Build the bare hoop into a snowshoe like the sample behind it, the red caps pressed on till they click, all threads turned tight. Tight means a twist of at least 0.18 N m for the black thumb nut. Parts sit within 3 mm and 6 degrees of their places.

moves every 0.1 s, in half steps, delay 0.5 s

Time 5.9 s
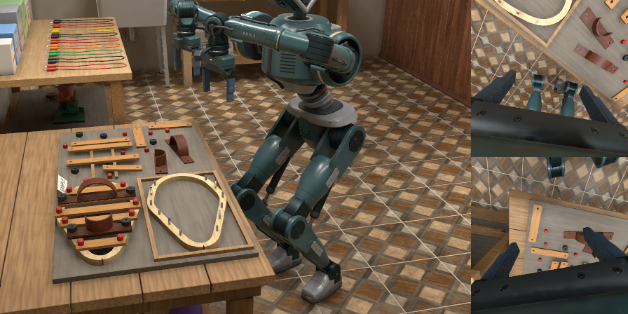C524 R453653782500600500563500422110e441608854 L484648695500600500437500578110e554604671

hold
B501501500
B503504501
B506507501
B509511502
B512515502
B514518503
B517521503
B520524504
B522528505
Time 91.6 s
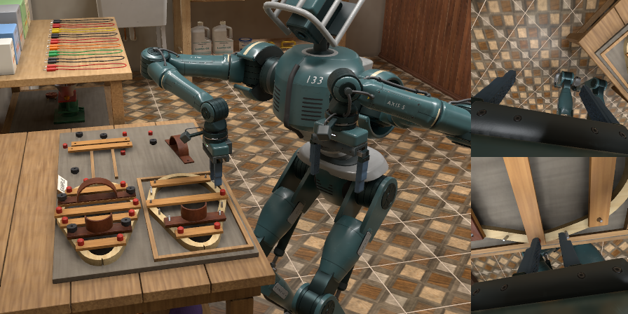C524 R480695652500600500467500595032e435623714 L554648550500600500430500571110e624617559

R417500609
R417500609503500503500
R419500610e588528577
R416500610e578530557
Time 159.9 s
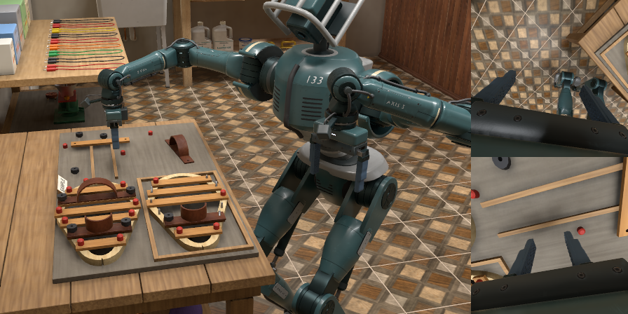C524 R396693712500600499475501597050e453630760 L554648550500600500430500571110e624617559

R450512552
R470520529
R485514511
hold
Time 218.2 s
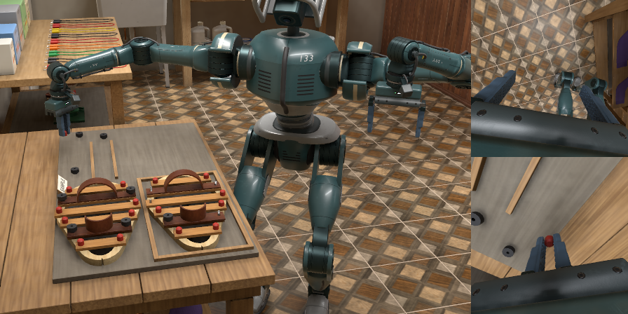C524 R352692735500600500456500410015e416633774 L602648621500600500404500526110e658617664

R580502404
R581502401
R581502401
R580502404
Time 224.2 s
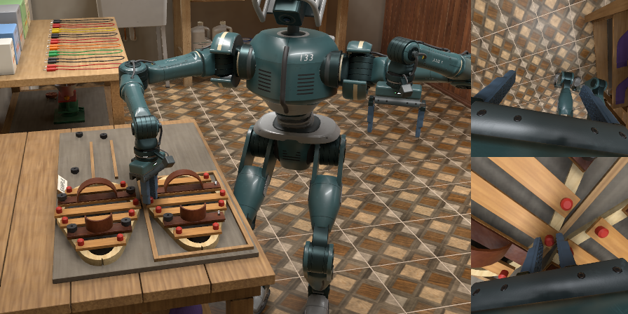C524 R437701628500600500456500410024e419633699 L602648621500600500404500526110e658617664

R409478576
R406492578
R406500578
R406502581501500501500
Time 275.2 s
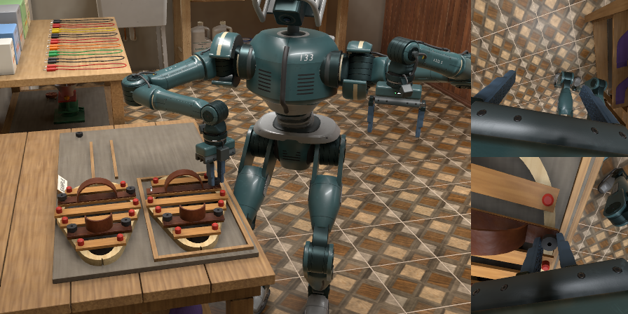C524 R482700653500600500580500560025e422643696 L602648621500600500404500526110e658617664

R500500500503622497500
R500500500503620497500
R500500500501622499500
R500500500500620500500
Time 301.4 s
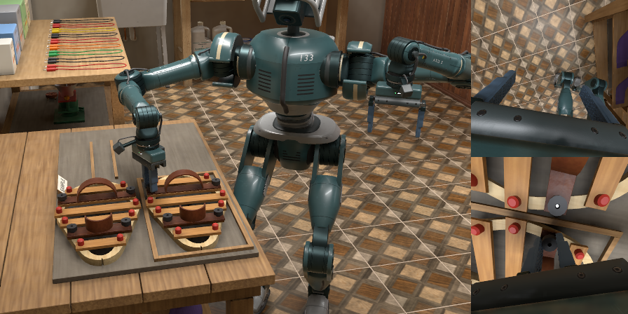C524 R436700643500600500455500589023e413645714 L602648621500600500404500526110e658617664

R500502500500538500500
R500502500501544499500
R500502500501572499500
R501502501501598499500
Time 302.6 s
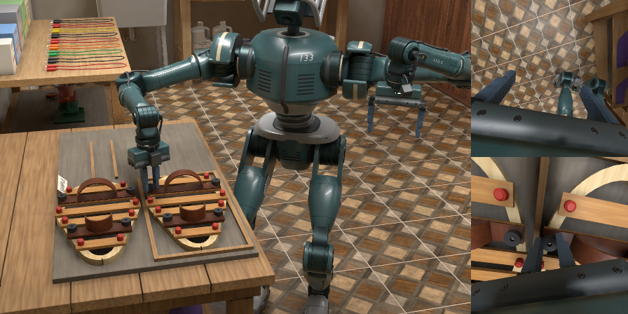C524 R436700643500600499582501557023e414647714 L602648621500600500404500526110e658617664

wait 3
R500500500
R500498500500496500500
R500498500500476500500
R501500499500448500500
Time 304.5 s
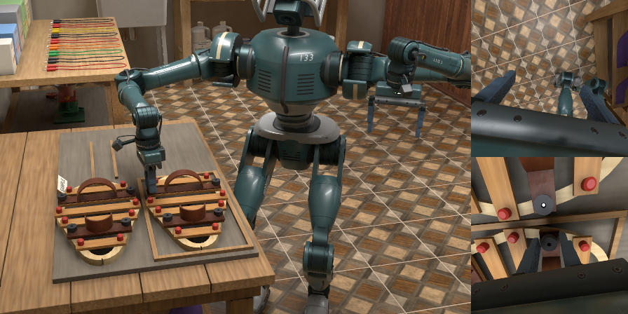C524 R436700643500600500443500582033e413644714 L602648621500600500404500526110e658617664

R500498500497380500500
R500498500499380501500e499490499
R500500500500380500500
R500500500500380500500
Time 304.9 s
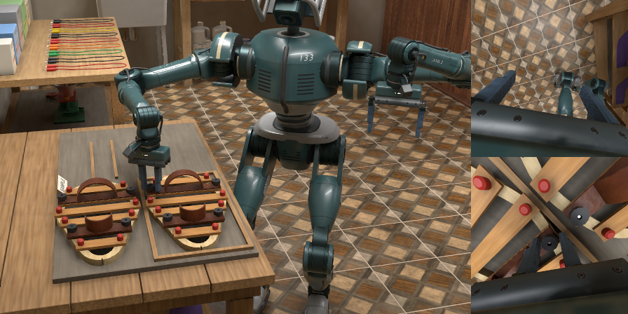C524 R436700643500600500400500506033e413644713 L602648621500600500404500526110e658617664

R499500499499380501500
R500500500499380501500
R500500500500380500500
R500500500500380500500
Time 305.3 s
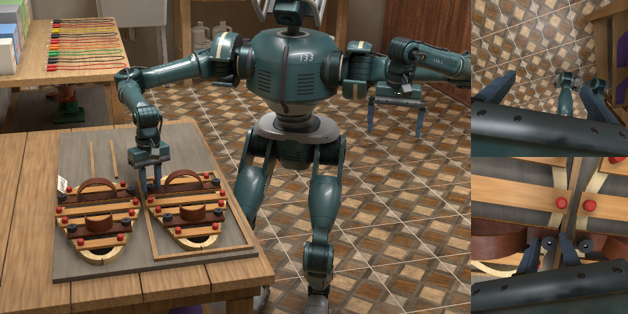C524 R436700643500600500433500425033e413642714 L602648621500600500404500526110e658617664

R500500500500378500500
R500500500499378501500e499488499
R500500500499380501500
R500500500499386499500
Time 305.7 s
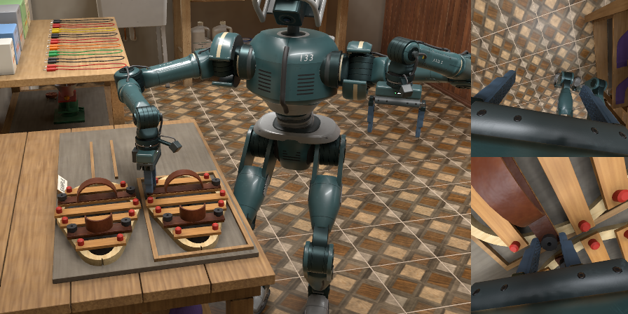C524 R436700643500600500516500401033e413642714 L602648621500600500404500526110e658617664

R500500500500404500500
R500500500500430500467
R500500500500462500500
R500500500
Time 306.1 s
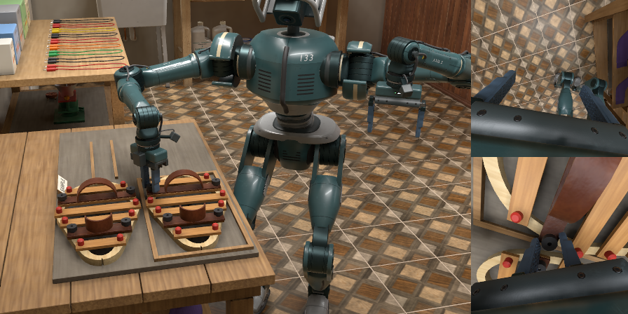C524 R436700643499600500587500451033e413640713 L602648621500600500404500526110e658617664

hold
R500500500500504500500
R500500500500524500500
R500500500500552500500
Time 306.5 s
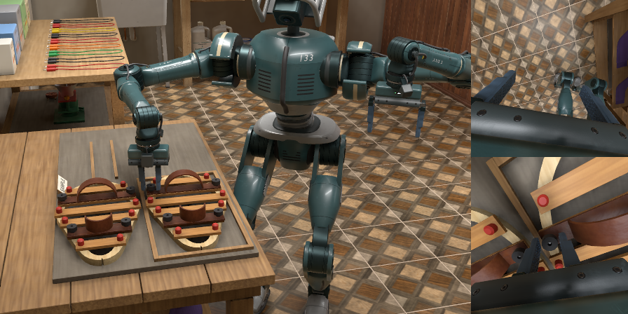C524 R436700643500600500599500512026e413640713 L602648621500600500404500526110e658617664

R500500500500584500500
R500500500501606499500
R500500500501618499500
R500500500501620499500
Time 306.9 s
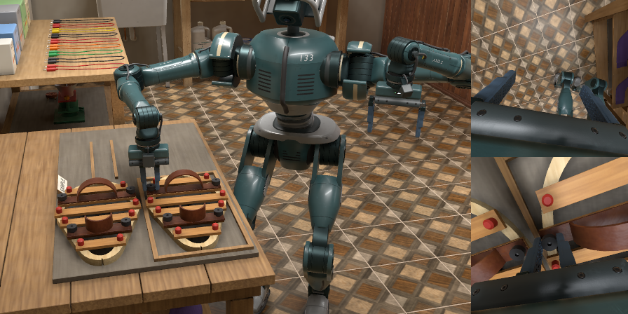C524 R436700643500600500599500511025e413640713 L602648621500600500404500526110e658617664

R500500500501620499500
R500500500501622499500e500498500
R500500500501622499500
R500500500501620499500
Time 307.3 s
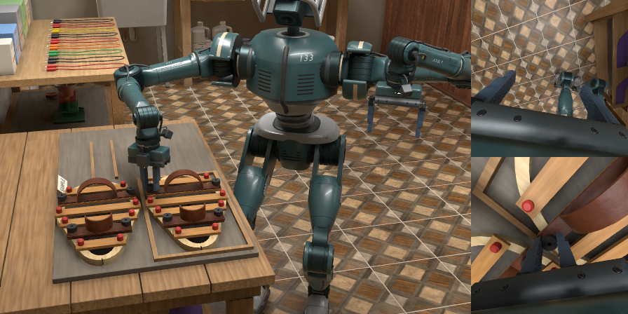C524 R436700643500600500585500447025e413641714 L602648621500600500404500526110e658617664

R500500500501618499500
R500500500501618499500
R500500500501620499500
R500500500501620499500
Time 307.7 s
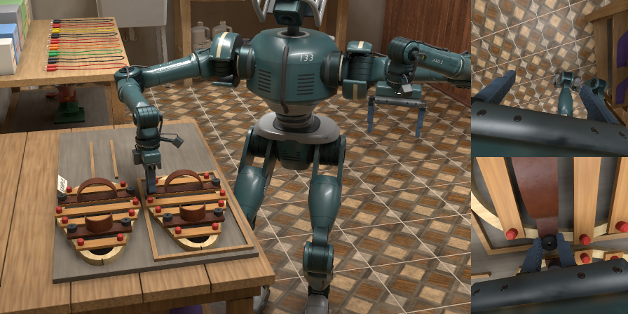C524 R436700643500600500512500401025e413642714 L602648621500600500404500526110e658617664

R500500500503620497500e502502496
R500500500503622497500
R500500500501620499500
R500500500501620499500
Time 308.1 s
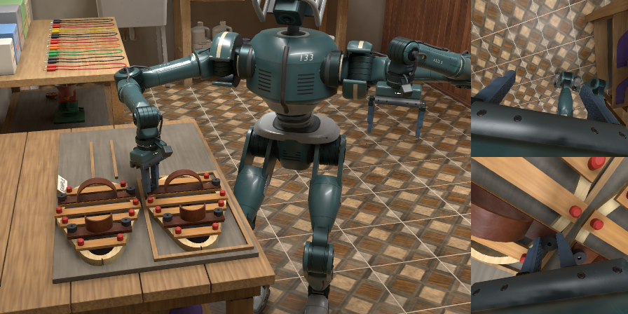C524 R436700643500600499430499428025e413643714 L602648621500600500404500526110e658617664

R500500500501622499500
R500502500501622499500e500500500
R500500500500618497500
R500500500500620497500
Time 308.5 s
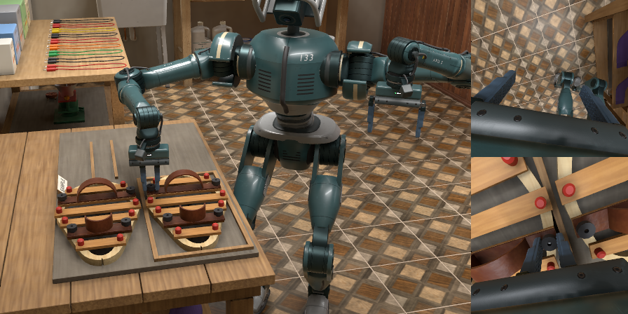C524 R436700643499600500400499510025e413644714 L602648621500600500404500526110e658617664

R500502500501620499500
R500502500501620499500
R500502500501622499500
R500502500501618499500
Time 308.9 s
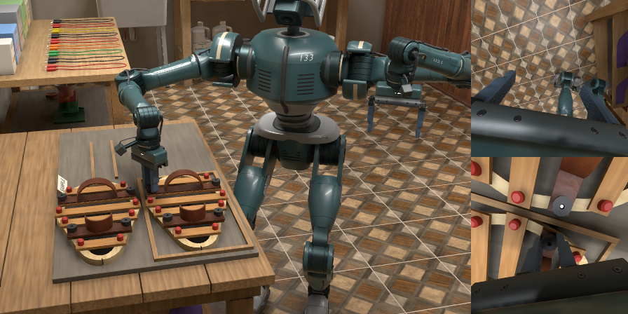C524 R436700643499600500445500584025e413644714 L602648621500600500404500526110e658617664

R500502500501596499500
R500502500501570499500e499496501
R500502500501538499500
hold
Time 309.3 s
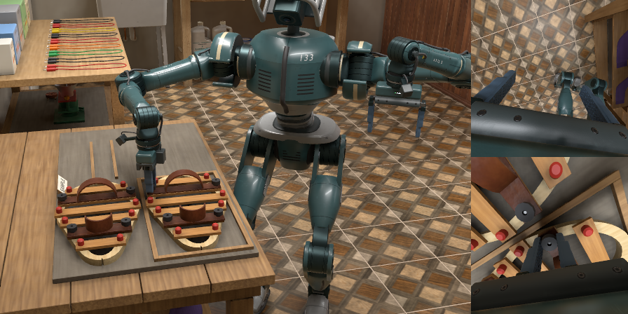C524 R436700643500600500531500595025e414646714 L602648621500600500404500526110e658617664

R500500500501502499500
hold
R500500500501500499510
R500500500501500499508
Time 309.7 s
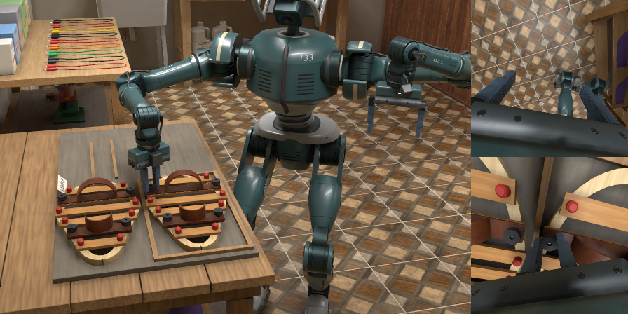C524 R436700643499600499581501558025e413646714 L602648621500600500404500526110e658617664

hold
R500500500
R500500500500496500500
R500500500500474500500
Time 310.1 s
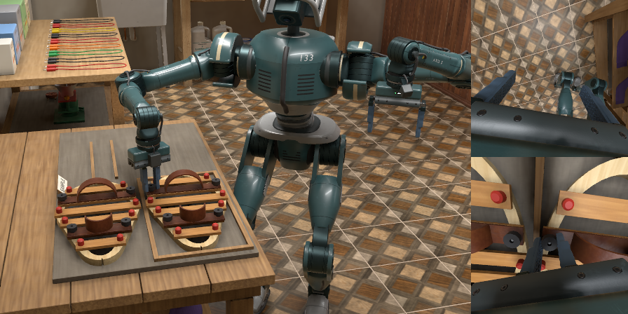C524 R436700643499600500583501556026e414646714 L602648621500600500404500526110e658617664

R500500500500448500500
R500500500500418500500
R500500500497394500500
R500500500497382500500
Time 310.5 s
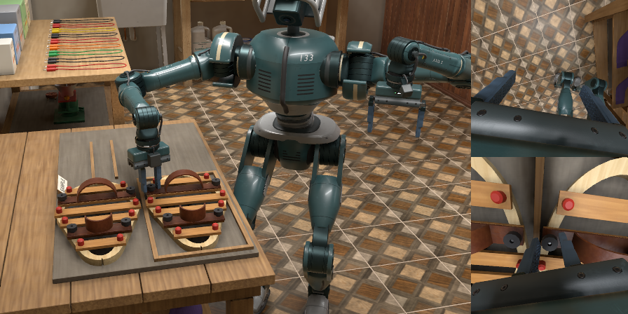C524 R436700643500600500582500557033e414646714 L602648621500600500404500526110e658617664

R500500500499378501500
R500500500499378501500
R500500500500378500500
R500500500500380500500
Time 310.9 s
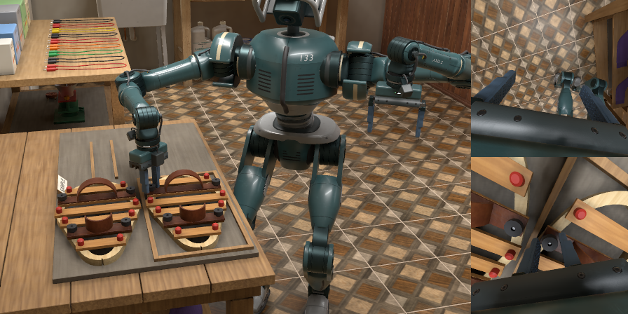C524 R436700643500600500539500592033e413646714 L602648621500600500404500526110e658617664

R501500499499378501500
R500500500497378500500e499490499
R499500501499380501500
R500500500499380501500
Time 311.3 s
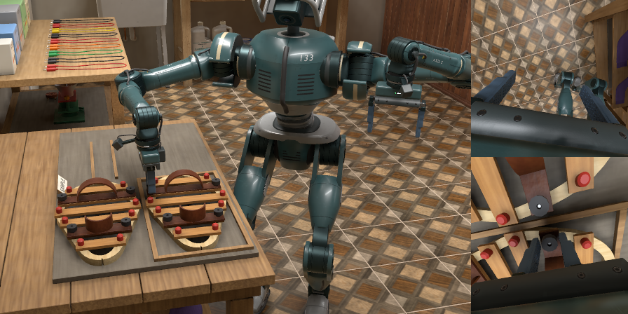C524 R436700643500600500452500588033e413645714 L602648621500600500404500526110e658617664

R501500499500380500500
R500500500499382499500
R500500500499380499500
R500500500499380501500
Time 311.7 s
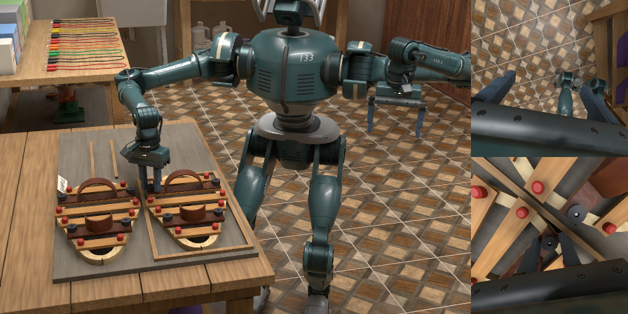C524 R436700643500600500401500517033e413643714 L602648621500600500404500526110e658617664

R500500500499380501500
R500500500499380501500
R500500500500380500500e499490499
R500500500500382500500
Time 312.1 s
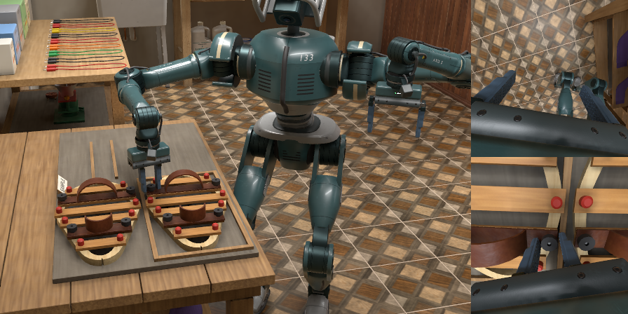C524 R436700643500600500425500433033e413643714 L602648621500600500404500526110e658617664

R500498500500382500500
R500500500497380500500
R500500500497380500500
R500500500499380501500
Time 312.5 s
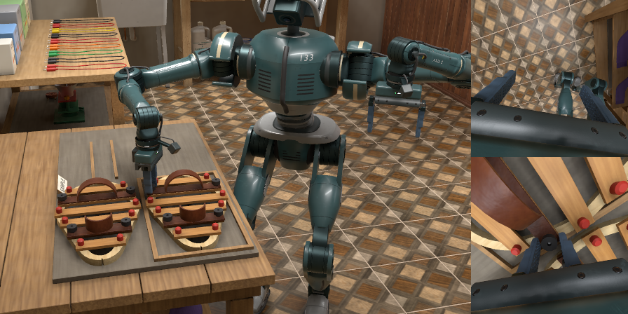C524 R436700643500600500505500400033e413642713 L602648621500600500404500526110e658617664

R500500500500386500500
R500500500500404500500
R500500500499430501467
R500500500499464501500
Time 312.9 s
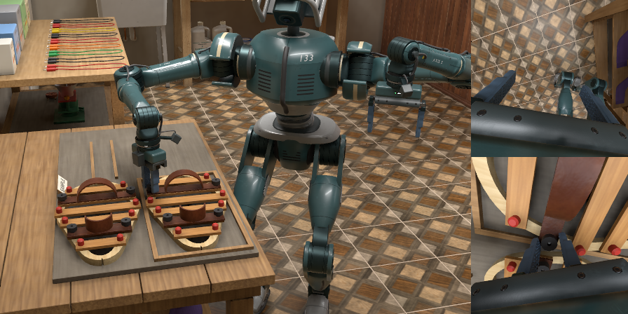C524 R436700643500600500581500442033e413641714 L602648621500600500404500526110e658617664

R500500500500488500500
hold
R500500500500504500500
R500500500500526500500
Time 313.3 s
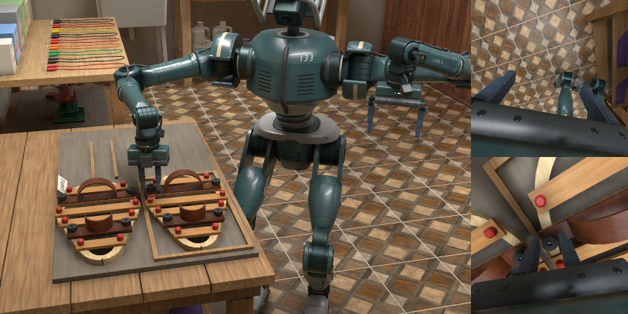C524 R436700643500600500600500508030e413641714 L602648621500600500404500526110e658617664

R500500500501552499500e500494497
R500500500501582499500
R500500500501606499500
R500500500501616499500
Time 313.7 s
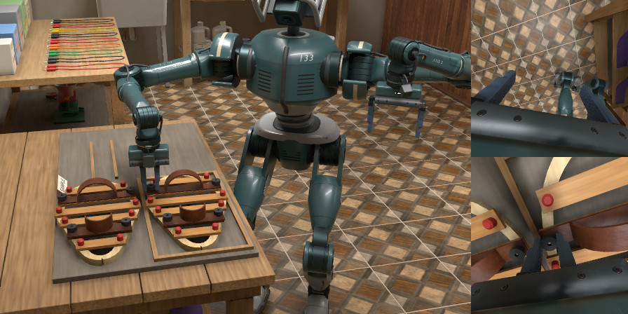C524 R436700643500600500599500513024e413641714 L602648621500600500404500526110e658617664

R500500500501618499500
R500500500501622499500
R500500500501622499500
R500500500503622500500
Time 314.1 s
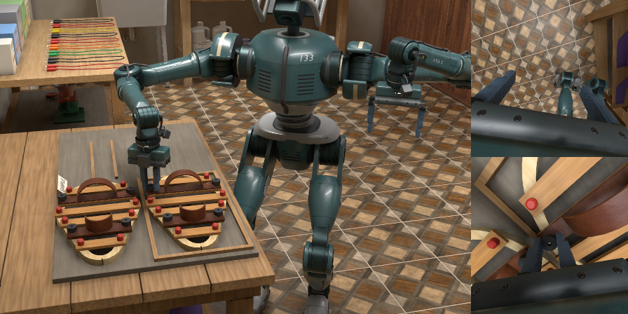C524 R436700643500600500590500457024e413641713 L602648621500600500404500526110e658617664

R500500500503620500500
R500500500501618499500e500498500
R500500500501618499500
R500500500501622499500
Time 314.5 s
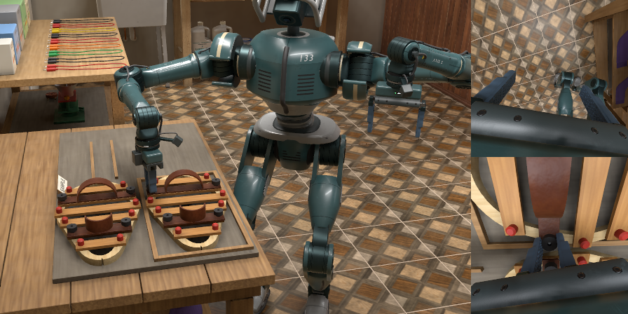C524 R436700643500600500523500403024e413642714 L602648621500600500404500526110e658617664

R500500500503622500500
R500500500501620499500
R500500500501620499500
R500500500501622499500
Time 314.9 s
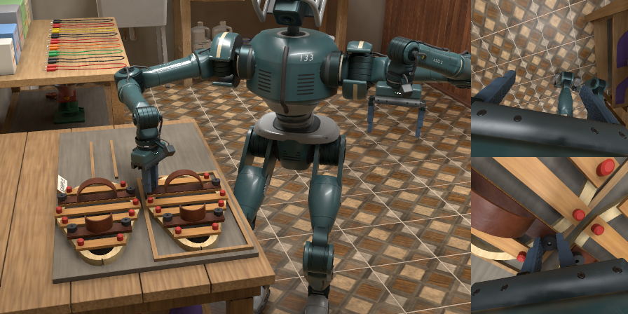C524 R436700643500600500439500421024e413642714 L602648621500600500404500526110e658617664

R500500500501620499500e500500500
R500500500501620499500
R500500500501620499500
R500500500500622500500
